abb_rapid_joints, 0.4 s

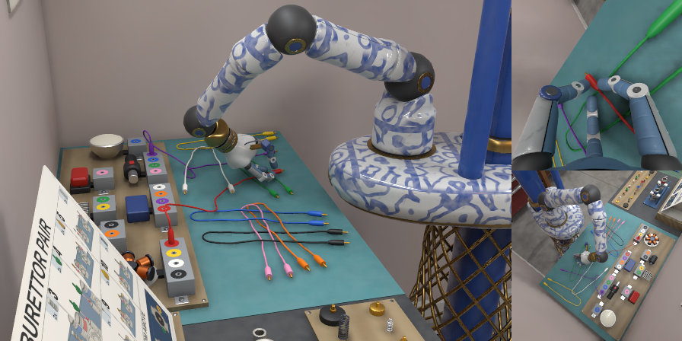R joints -34 62 -38 99 9 70 -40, 375 -58 831, -62 -41 -67, 56 36 -75, 20, tips 0 -20 147, 17 0 143, -18 1 144. Torso joints 538. Base. Camera 351 1390 1476, 3 -91 -41, -100 -4 1
MoveAbsJ [-33.7,62.0,-38.3,99.1,9.0,70.2,-40.3], vmax, fine, tool0;
g_MoveTo 20.5;
Set_thumb [0.0,-20.2,146.7];
Set_index [16.6,0.3,143.4];
Set_middle [-17.9,0.8,144.0];
Set_torso [538.0];
Set_base [0.0,0.0,0.0];

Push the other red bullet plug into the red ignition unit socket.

MoveAbsJ [-33.4,63.0,-37.7,99.6,9.5,68.8,-40.2], vmax, fine, tool0;
g_MoveTo 29.0;
Set_thumb [0.0,-19.6,147.2];
Set_index [20.7,13.7,148.9];
Set_middle [-17.6,15.4,148.1];
Set_torso [536.8];
Set_base [0.0,0.1,0.0];
